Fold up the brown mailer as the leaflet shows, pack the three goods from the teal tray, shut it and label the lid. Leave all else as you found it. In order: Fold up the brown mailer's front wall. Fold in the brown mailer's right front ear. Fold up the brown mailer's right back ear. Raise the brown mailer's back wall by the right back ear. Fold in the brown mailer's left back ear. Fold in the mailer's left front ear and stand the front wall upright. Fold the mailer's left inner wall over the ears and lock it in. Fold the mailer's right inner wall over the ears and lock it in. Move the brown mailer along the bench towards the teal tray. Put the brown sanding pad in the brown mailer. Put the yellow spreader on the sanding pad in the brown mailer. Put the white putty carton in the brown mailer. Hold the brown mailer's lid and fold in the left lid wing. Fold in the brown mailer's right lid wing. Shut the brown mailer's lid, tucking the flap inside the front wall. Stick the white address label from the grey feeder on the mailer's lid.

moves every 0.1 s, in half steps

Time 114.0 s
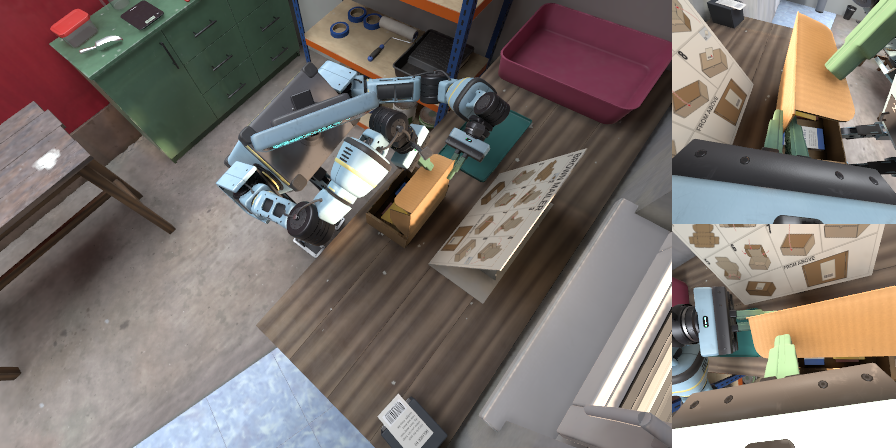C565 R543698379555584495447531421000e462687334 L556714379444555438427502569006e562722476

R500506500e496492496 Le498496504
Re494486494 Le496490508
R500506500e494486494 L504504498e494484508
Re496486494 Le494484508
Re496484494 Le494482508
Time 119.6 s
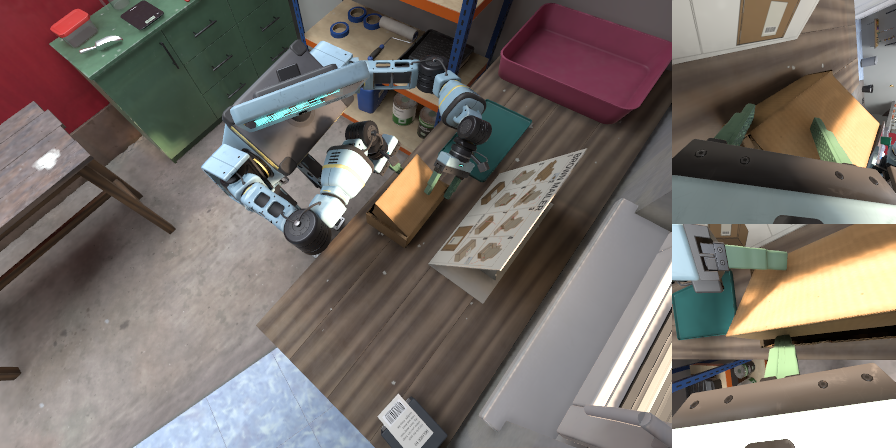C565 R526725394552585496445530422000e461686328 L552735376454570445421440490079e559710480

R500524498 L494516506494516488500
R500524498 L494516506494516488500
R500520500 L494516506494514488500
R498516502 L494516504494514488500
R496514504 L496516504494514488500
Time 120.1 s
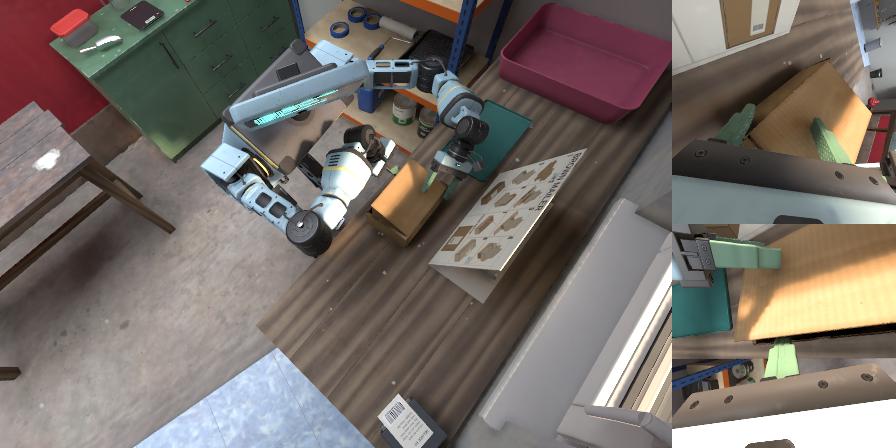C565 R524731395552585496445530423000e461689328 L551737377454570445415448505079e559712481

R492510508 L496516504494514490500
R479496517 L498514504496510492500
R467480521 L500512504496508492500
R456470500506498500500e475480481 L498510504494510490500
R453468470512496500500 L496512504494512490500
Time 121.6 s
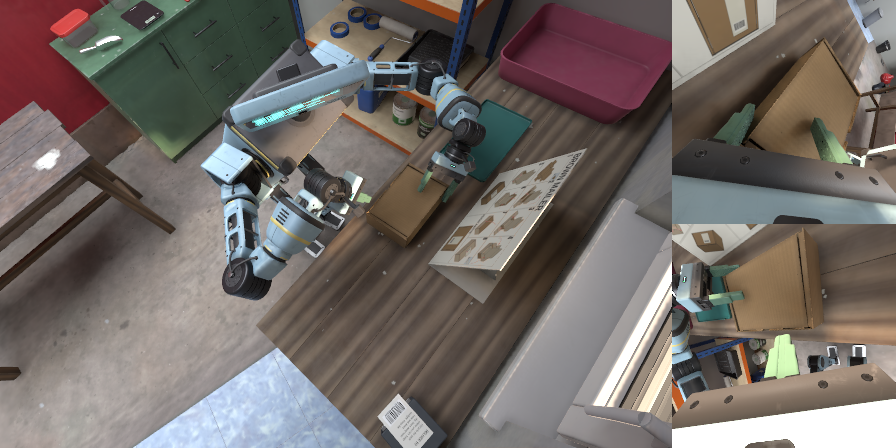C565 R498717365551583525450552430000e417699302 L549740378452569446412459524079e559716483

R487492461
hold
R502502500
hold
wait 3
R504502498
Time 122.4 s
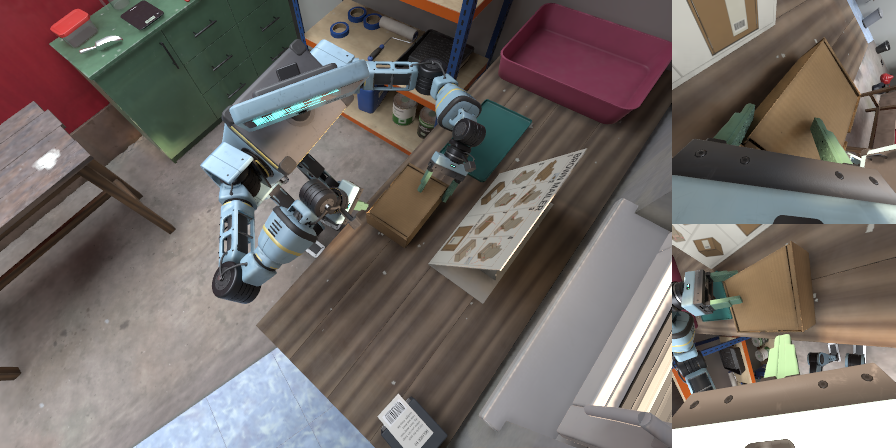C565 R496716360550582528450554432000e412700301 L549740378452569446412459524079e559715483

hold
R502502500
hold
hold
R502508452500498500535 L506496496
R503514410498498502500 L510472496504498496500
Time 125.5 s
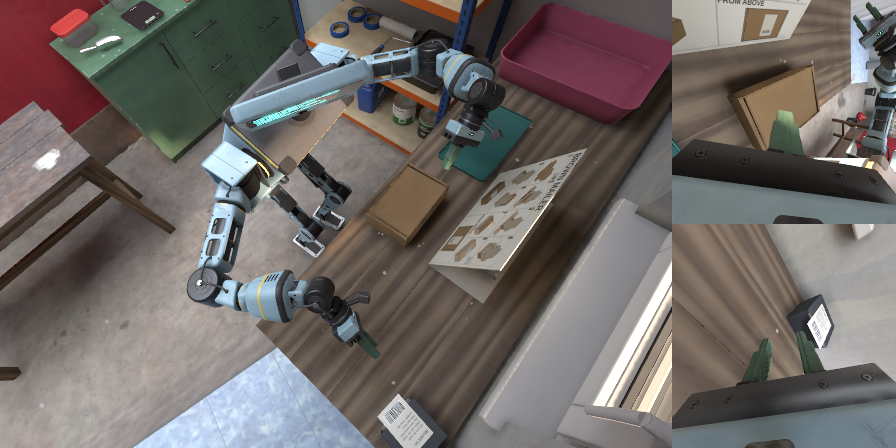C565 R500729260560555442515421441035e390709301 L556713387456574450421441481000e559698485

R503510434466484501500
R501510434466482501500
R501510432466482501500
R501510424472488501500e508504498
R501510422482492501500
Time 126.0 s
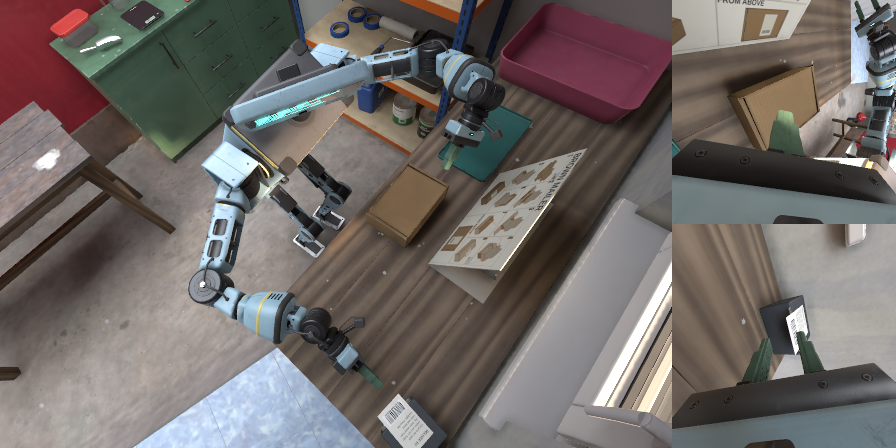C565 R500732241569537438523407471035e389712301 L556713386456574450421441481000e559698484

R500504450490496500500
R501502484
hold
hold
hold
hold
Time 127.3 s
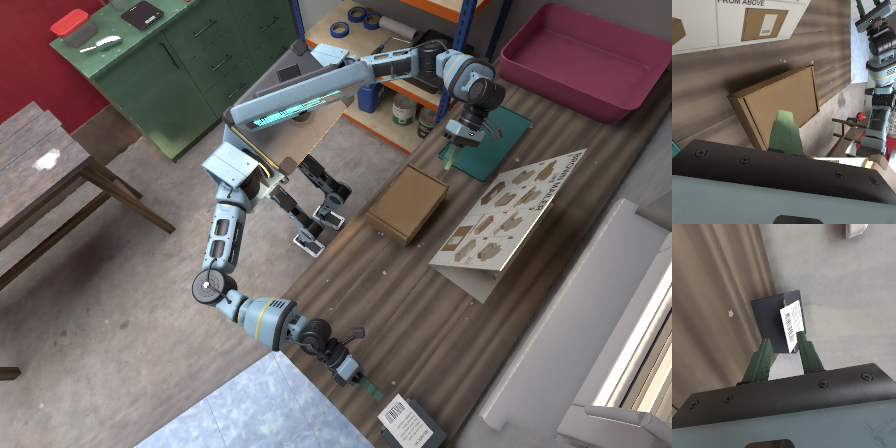C565 R500733234570534437523406475035e393712300 L556713387456574450421441481000e559698484

R535508465
R531506467500498500500
R519502481
R504500494500500500500
hold
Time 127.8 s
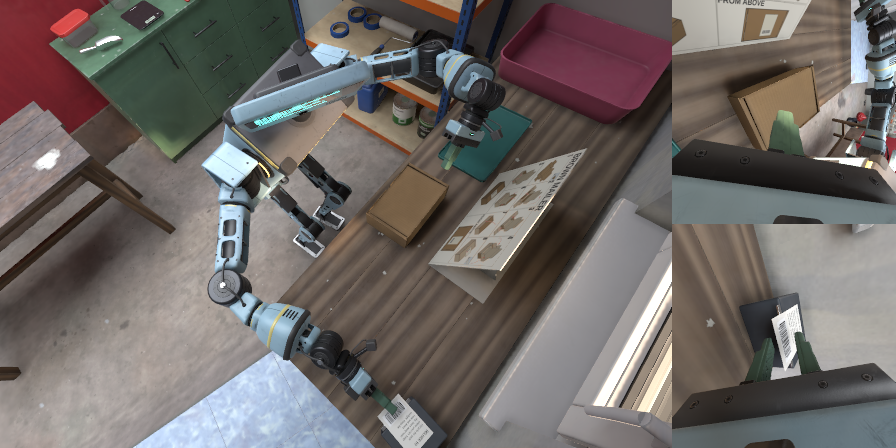C565 R508734227571534438523406475030e402712300 L556713386456574450421441481000e559698484

R498500500500500500470
hold
hold
hold
hold
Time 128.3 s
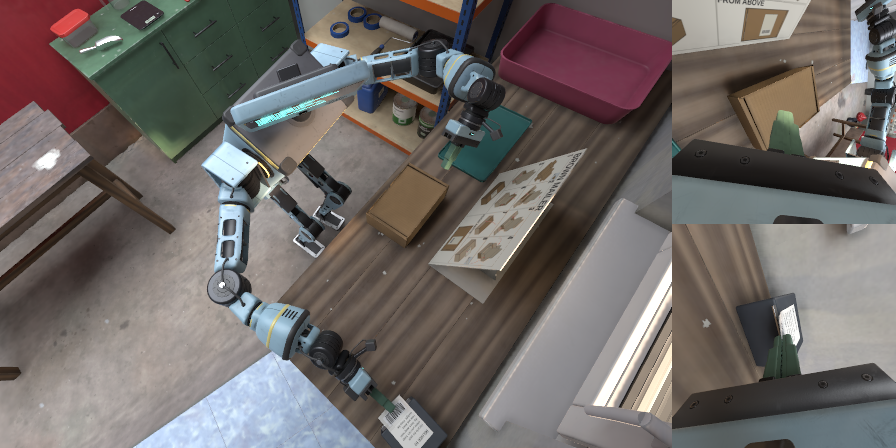C565 R508733227571533438522406476000e402712300 L556713387456574450421441481000e559698484

hold
R485476515
R471442531 L500500500
R466414543
R472420549502500502500
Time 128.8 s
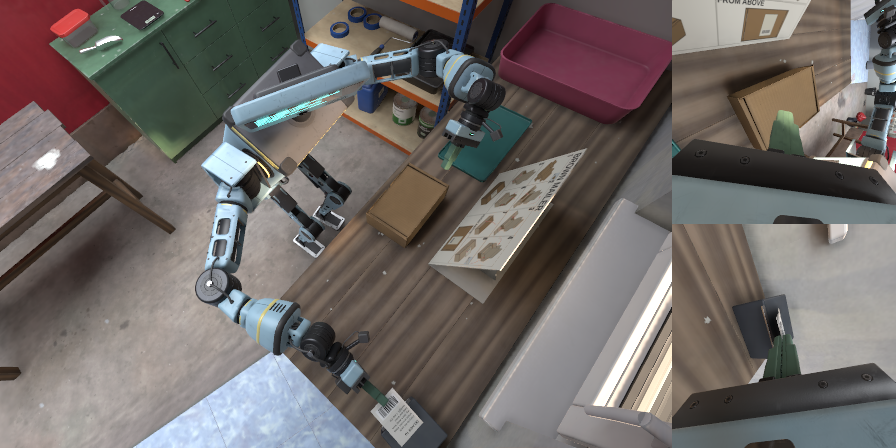C565 R503722232571534438523406475000e394708300 L556713387456574450421441481000e559698484

R486438563504500504500
R497454580506500506500e478474503
R509472590508500506500
R514486593510500506500
R518494595510500508500
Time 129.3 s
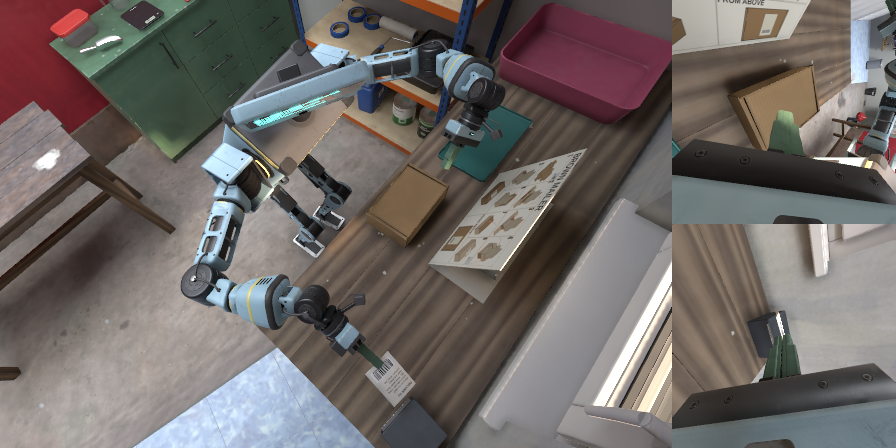C565 R502712252569540440527408471000e389703301 L556713387456574450421441481000e559698484

R518494595508498506500
R518494595506498506500
R518494593506498506500
R518496593506496504500e524484497
R518498595506496504500e528482499
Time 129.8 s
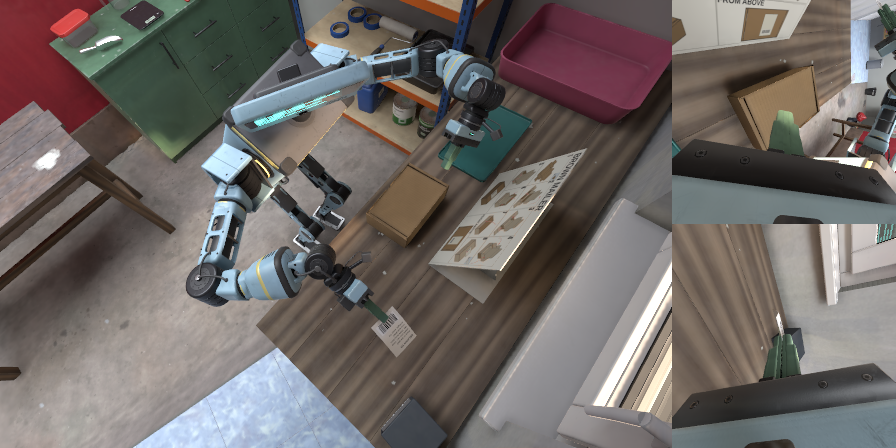C565 R507710280567548444534412465000e395700301 L556713387456574450421441481000e559698484

R516498595506498502500e532486499
R518498597504498502500e540486500
R518500593502496502500e546486502
R518500595e548486502
R516502595502498500500e552484504
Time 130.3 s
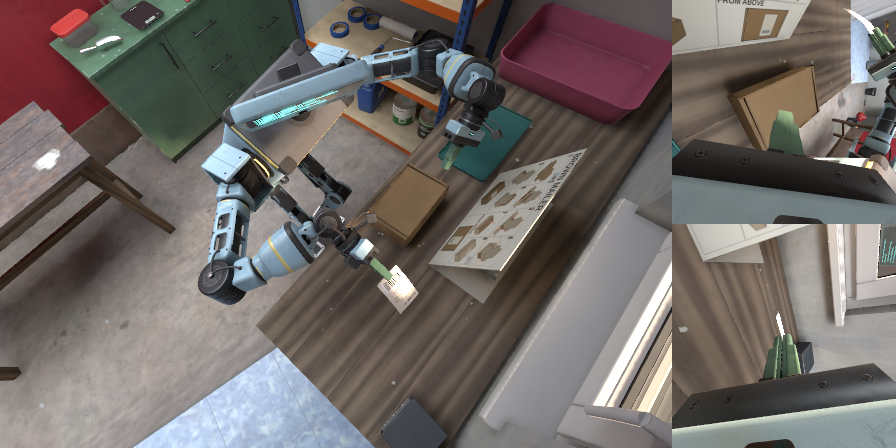C565 R511710307568551447536414464000e406696301 L556713387456574450421441481000e559698485

R518502595502496498500
R518504595500496498500
R516506595498498498500
R516508595496498498500
R518508595496496496500e579484527
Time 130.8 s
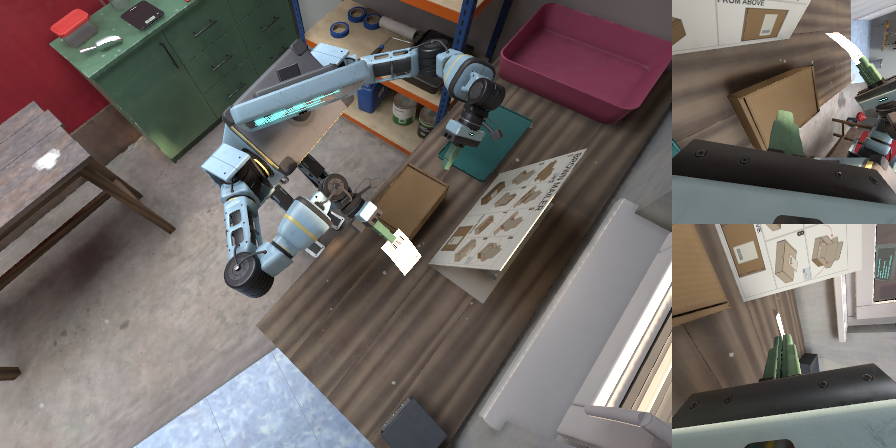C565 R515711332570549448535413466000e425693305 L556713387456574450421441481000e559698485

R518508597496496496500
R516508597496496494500
R516512595494496494500
R516512595494498494500e586486553
R516510593494498494500e578458567
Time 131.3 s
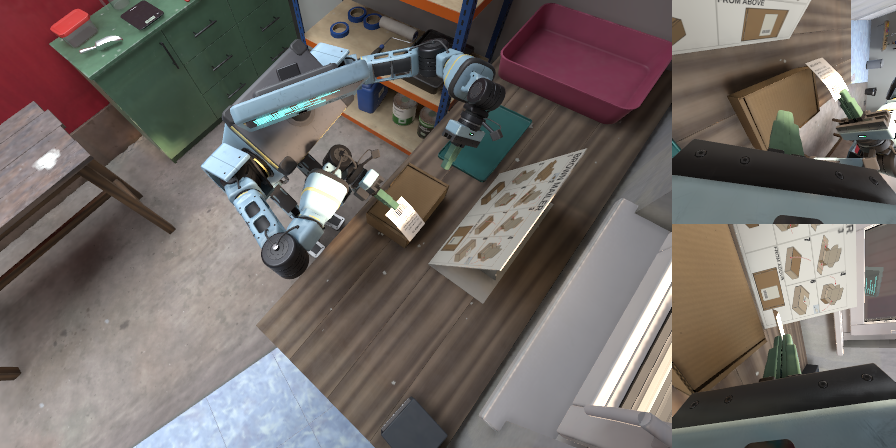C565 R519714356574543448532410471000e448690316 L556713387456575450421441481000e559698485

R515510587492496494500e565440575
R511510568492498494500e552454564
R508510546494498494500e536474549
R505508524496498496500e519486529
hold
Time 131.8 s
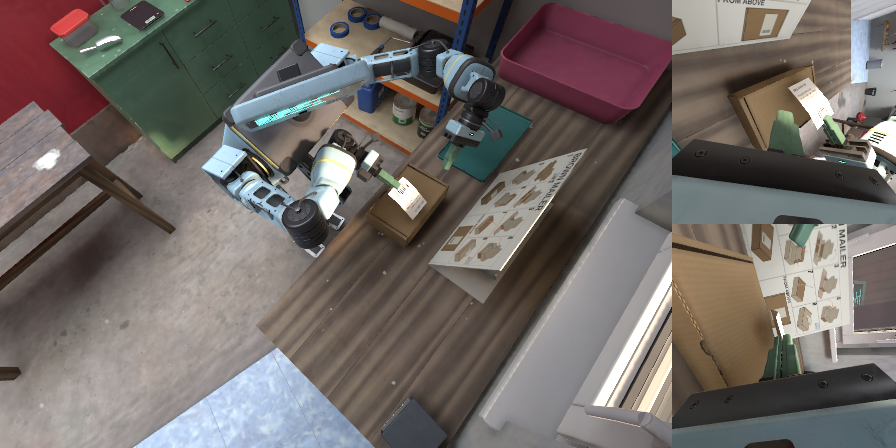C565 R523716375577534447526406478000e461680332 L556713387456574450421441481000e559698484

hold
hold
R500522500 L481510481
R500540500 L463522463500498500500
R498540502502500502500 L456526454
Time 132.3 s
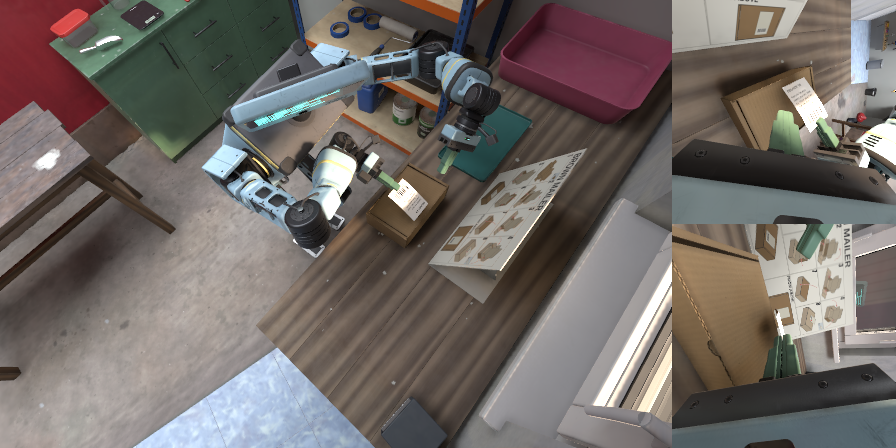C565 R523721375577534447526406478000e462682332 L552715383457575449421441481000e559699482

R494534506506500506500e504498502 L456524456
R492532508508498508500e500484508 L456524458
R490530508508500510500e502496504 L456526458
R492528506510500510500e502510500 L458530458
R496524504510500510500 L461536461
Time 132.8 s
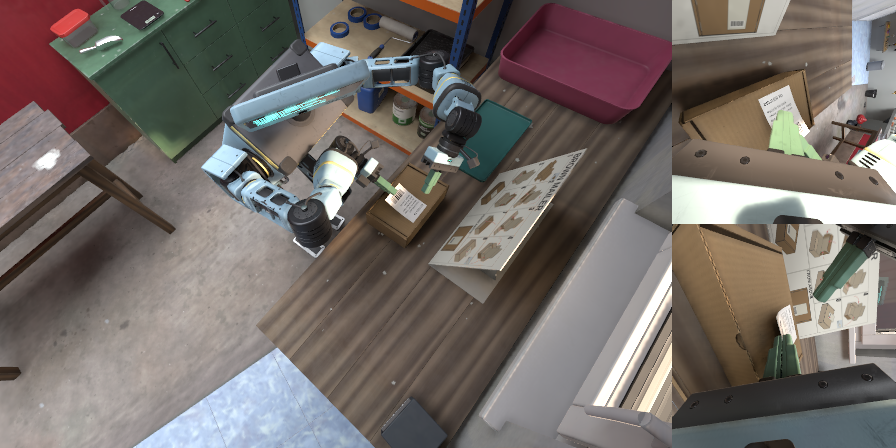C565 R521729376575543450533410472000e463682332 L540723371457575450421441480000e559701474

R496518502508500510500 L473546471498498502500e499514484
R498514502506500508500 L483554481
R500508502 L492544494
L496528498
L500520500
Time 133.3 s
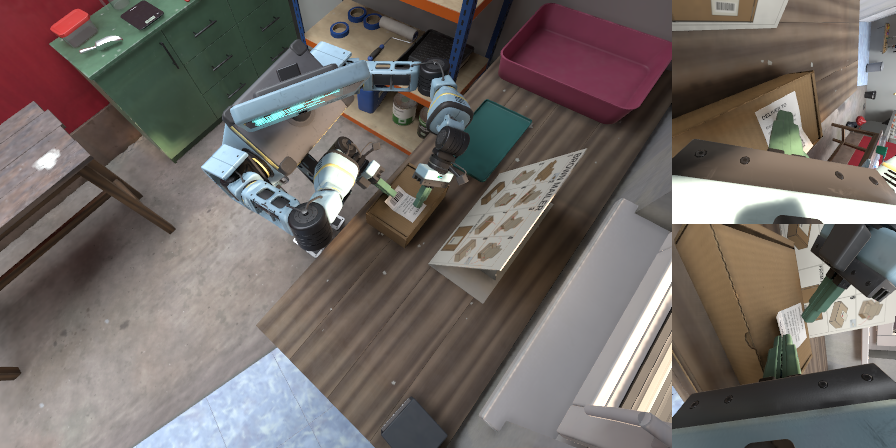C565 R520733377572549451538413468000e463684331 L535734366457574449422441480000e558706471

L502520502
L502512502
L502510502502500498500
hold
hold
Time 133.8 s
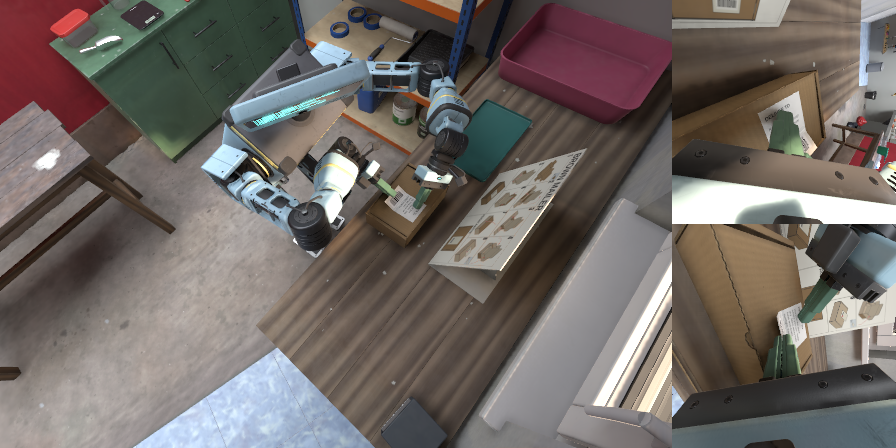C565 R520733377572549451538413468000e463684331 L535735366457574448422441481000e559707472

R498496500500500500512
R496494502500498502500
R484492507502488510500
R467494515505476518500
R461494517507472522500
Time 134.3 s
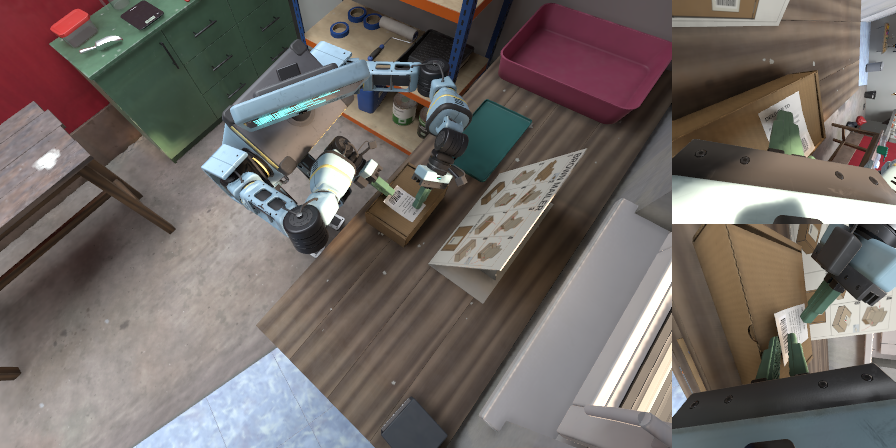C565 R517732378572555459547417470012e459683328 L535735367457574448422441481000e559707472

R465498515505472522488
R467500515505472522500
R469504515507472522500
R480518509507472522500
R492532502505472522500
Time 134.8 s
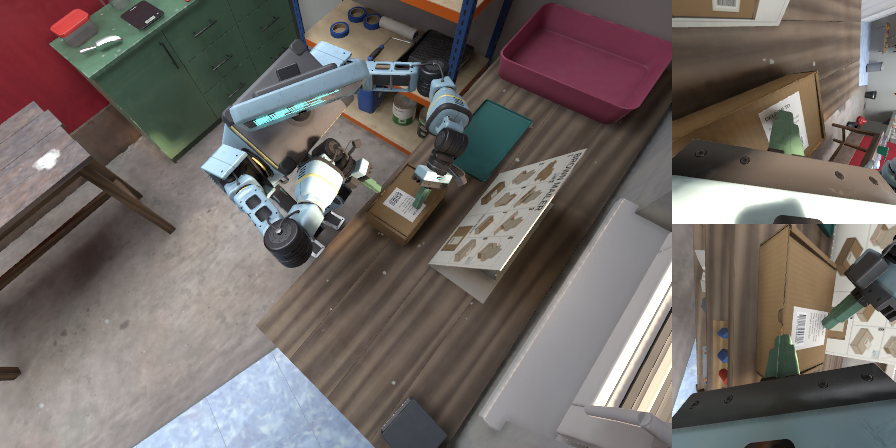C565 R508732382568571479568429480000e449683319 L535735367457574448422441481000e559707472

R500538496505472522500
R504536496505474522500 L500510502
R504522496503484514500 L483510515
L465510531
R504518498 L452514540
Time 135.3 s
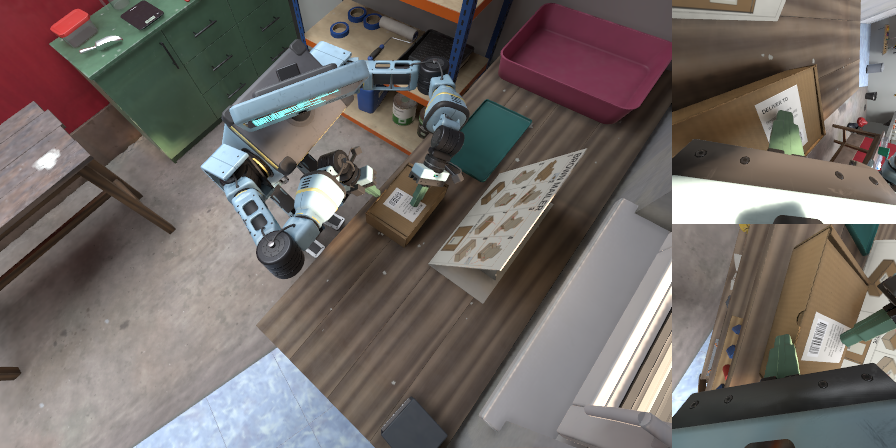C565 R508738382558581495581442494000e444688314 L533735368458574447422441480000e559707475

L448512540e503496530
L446512540e503494532
L446512540e503498532
Re500496502 L446512542e501498528
L451512538e501496526
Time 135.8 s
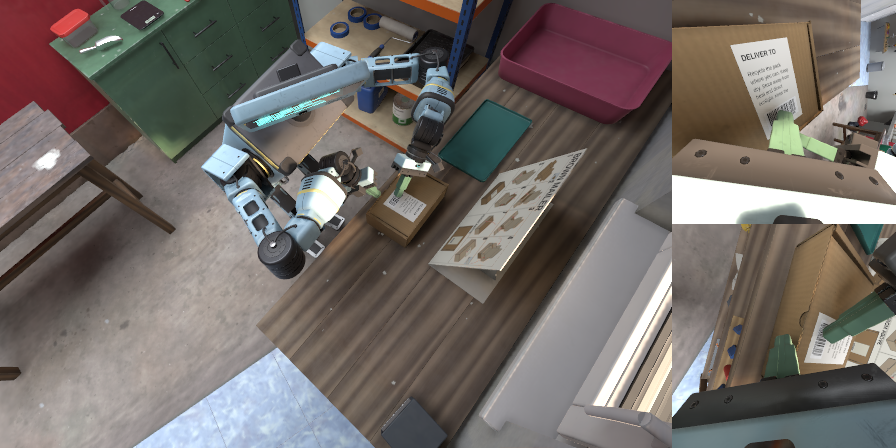C565 R508740382557582496582443494000e444688314 L521736379459574447421442480000e560705484

L465512525
hold
hold
L492508504
R504496498 L492502504
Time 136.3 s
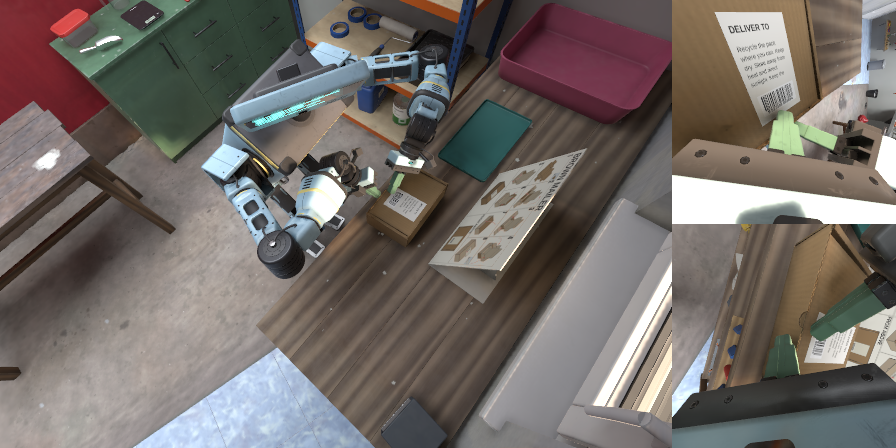C565 R508740382557582496582443493000e444687315 L517737382458574448421441480000e560705486

R500476502 L490482508
R496454502500502498500 L489462514
R488452492506514500500 L513452531504496498500
R485464477514526501500 L536458549508490494540
R485472471518532501500 L550460558508486494540e494472560
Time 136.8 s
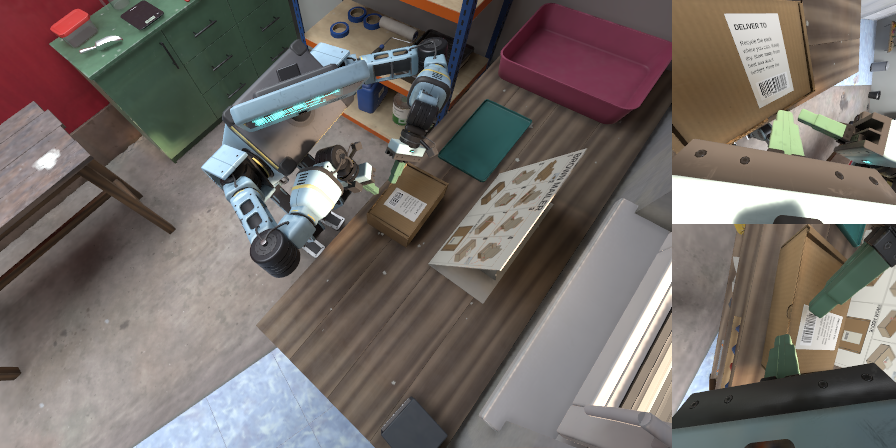C565 R506731380556583494581444482000e441683314 L519728389461577449421444475000e559700491

R485472469518532503540e470488491 L550462558508486494540e490472560
R485472469516532503540e470484491 L548464560508488492540e488476554
R485472471516532503540 L548462558508488492540e488482552
R485474471518532503540 L550464558510488494540e486482550
R487472469518532503540 L550464558510488494532
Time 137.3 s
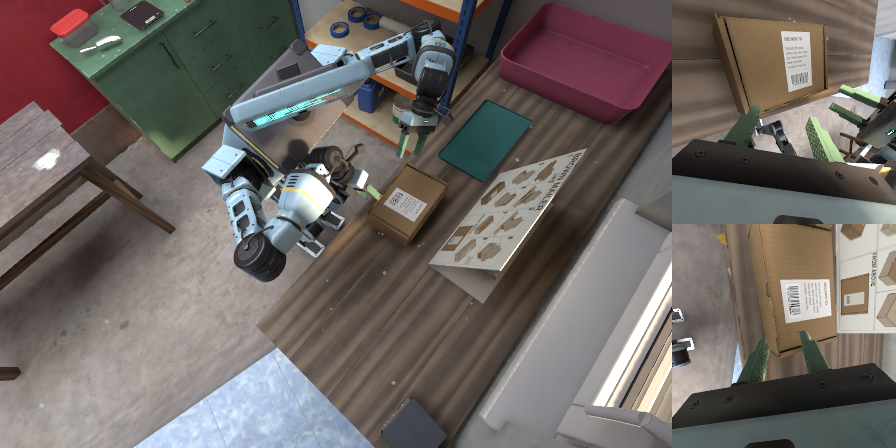C565 R502724373553585492573450453043e432681311 L531718403471582450422450463065e556694506

R485472469516532503539 L550464558508486492500
R485470471516532501500 L546464554508488492500
R485472471518532503500 L529478535506492496500
R485472469518532503500e470488495
R485472469516532503500
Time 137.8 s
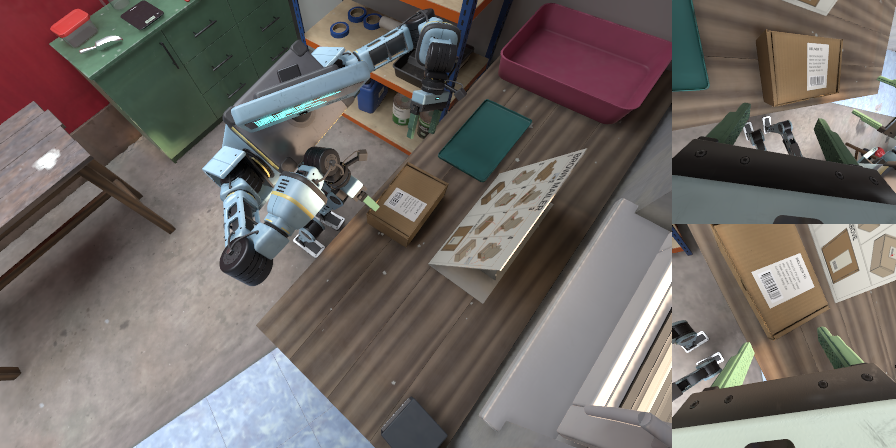C565 R497715364548587491552463423089e424679308 L542710416480586454424457452090e553692514

R485474469516532503500
R485474471518532503500
R487474473516528503500
R493482482510518500500
hold
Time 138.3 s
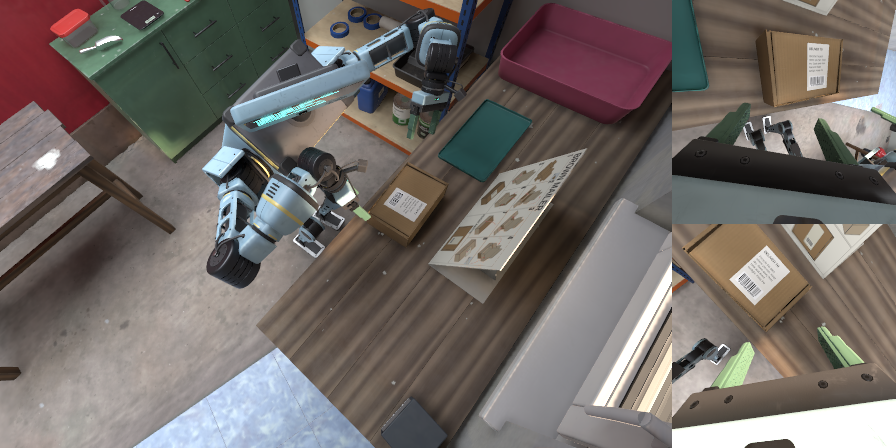C565 R494709357544589491532475408089e418678307 L542710416480586454424457452090e553692513

R500500500
hold
hold
hold
hold
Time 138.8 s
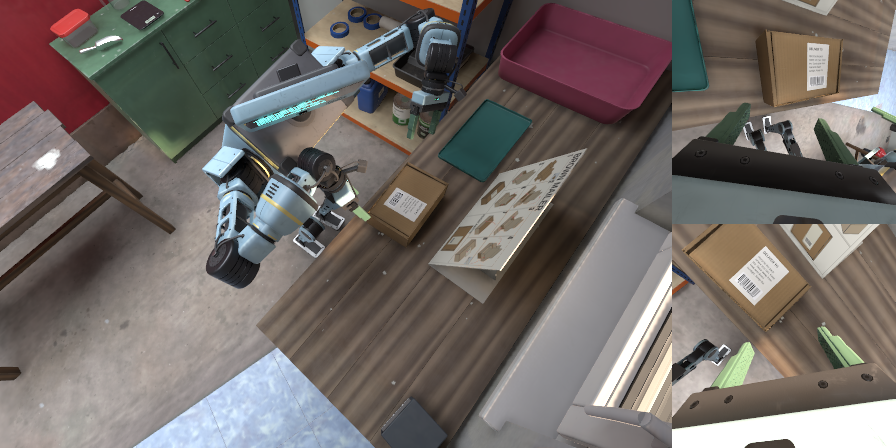C565 R494708357544589491531476408089e418678307 L542710416480586454424457452090e553692513

hold
hold
hold
hold
hold
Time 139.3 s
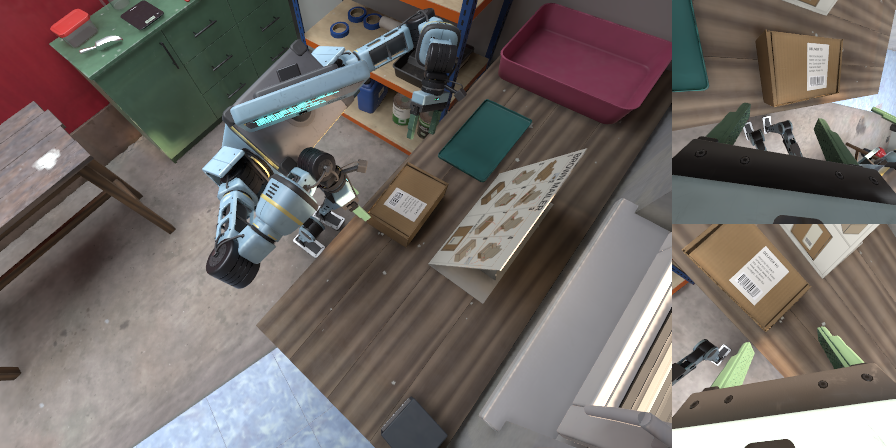C565 R494709357544589491531476408089e418678307 L542710416480586454424457452090e553692513

done
